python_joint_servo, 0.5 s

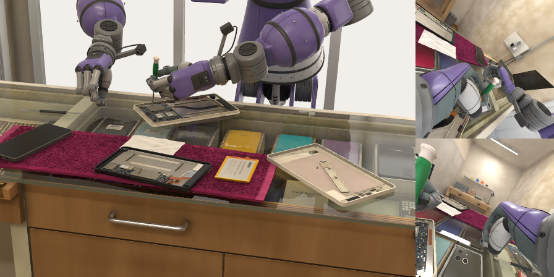R joints 121 60 -114 90 1 -21 108, 690 -307 32, 55 16 -82, 83 -5 55, 0, tips 17 40 106, 19 53 108, 7 44 71, -10 41 63. L joints 119 5 -118 62 30 22 162, 592 -213 77, -37 -91 -19, -92 32 23, 2, tips 18 -34 106, 19 -57 108, 6 -45 65, -10 -43 57. Torso joints 421. Camera 1964 187 538, -90 -18 -39, -20 98 2
right.servo_j([2.106, 1.051, -1.992, 1.563, 0.021, -0.374, 1.890])
right.gripper.move(0.000)
right.move_thumb(0.017, 0.040, 0.106)
right.move_index(0.019, 0.053, 0.108)
right.move_middle(0.007, 0.044, 0.071)
right.move_ring(-0.010, 0.041, 0.063)
left.servo_j([2.072, 0.096, -2.059, 1.077, 0.518, 0.376, 2.835])
left.gripper.move(0.002)
left.move_thumb(0.018, -0.034, 0.106)
left.move_index(0.019, -0.057, 0.108)
left.move_middle(0.006, -0.045, 0.065)
left.move_ring(-0.010, -0.043, 0.057)
torso.move(0.421)

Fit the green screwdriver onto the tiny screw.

right.move_thumb(0.017, 0.042, 0.106)
right.move_index(0.019, 0.051, 0.107)
left.servo_j([2.073, 0.112, -2.054, 1.102, 0.518, 0.366, 2.826])
left.gripper.move(0.000)
left.move_thumb(0.018, -0.036, 0.105)
left.move_index(0.019, -0.053, 0.106)
